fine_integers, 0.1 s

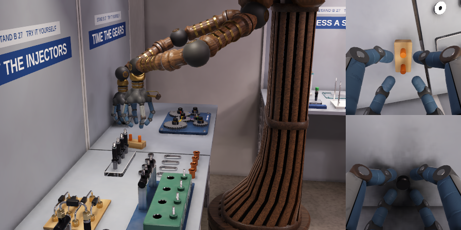R 800 -15 20, 0 0 -100, 70 71 0, 43, tips 0 -30 179, 30 0 179, 0 32 179, -31 0 179. L 624 346 129, 0 0 -100, -51 86 0, 56, tips 0 38 179, 38 0 179, 0 -38 179, -38 0 179. Base. Camera 162 2208 742, 15 -95 -29, -99 -15 0
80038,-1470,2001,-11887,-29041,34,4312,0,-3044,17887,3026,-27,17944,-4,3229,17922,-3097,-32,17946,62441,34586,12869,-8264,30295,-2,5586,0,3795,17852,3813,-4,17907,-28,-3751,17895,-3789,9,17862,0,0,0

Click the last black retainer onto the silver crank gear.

79998,-1503,1688,-11915,-29074,-12,2266,0,-1944,17887,2426,-27,17944,-4,1929,17922,-2297,-32,17946,62422,34549,12881,-8264,30294,-7,5575,0,3762,17850,3747,-32,17831,-28,-3772,17833,-3716,26,17809,4,8,-2
